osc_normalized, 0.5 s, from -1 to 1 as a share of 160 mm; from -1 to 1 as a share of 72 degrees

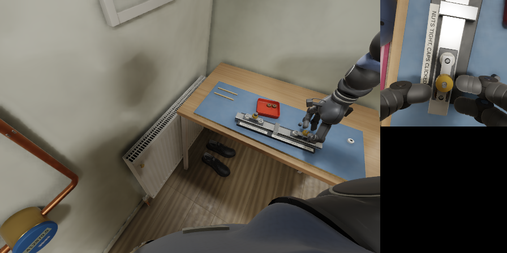R 386 -579 81, 0 1 -100, 80 -60 0, 28, tips 0 -26 158, 15 24 160, -15 25 160. Base. Camera 137 -16 606, 60 -17 -78, -26 -96 1

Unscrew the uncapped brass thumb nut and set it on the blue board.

[0.000, 0.002, -0.055, 0.000, 0.002, 0.001, 0.63, 0.000, 0.000, 0.000, 0.000, 0.000, 0.000, 0.000, 0.000, 0.000, 0.000, 0.000, 0.000]
